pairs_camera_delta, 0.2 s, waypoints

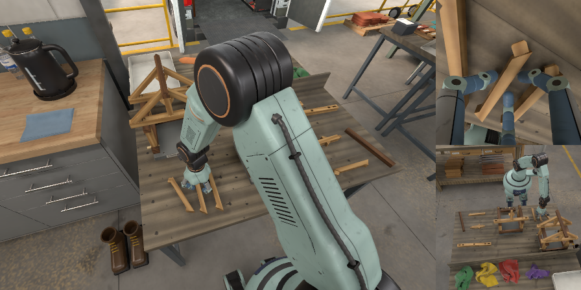R -72 159 787, 0 61 79, 96 -23 17, 35, tips 0 -27 145, 21 13 145, -21 12 145. Base. Head -17 53. Camera 1526, 0 -61 -80

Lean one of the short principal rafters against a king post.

position x=+0 y=+4 z=+5 grip=+9 thumb thumb_x=+0 thumb_y=-2 thumb_z=+1 index index_x=+4 index_y=+3 index_z=+1 middle middle_x=-4 middle_y=+3 middle_z=+1 | head pan=+0.1 tilt=+0.0
